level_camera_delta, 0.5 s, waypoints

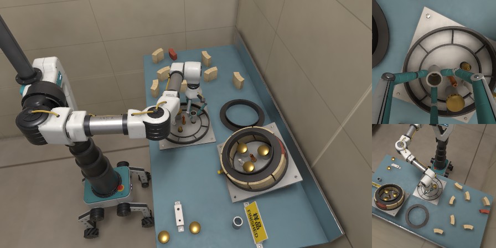R 3 1003 870, -1 100 -1, -100 -1 -4, 32, tips 0 -21 199, 20 12 199, -20 12 199. Base. Camera 1086, -3 78 62, 100 4 0

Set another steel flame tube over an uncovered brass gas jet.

R500527500500500500485t500513496i484490495m515490495 B500500500
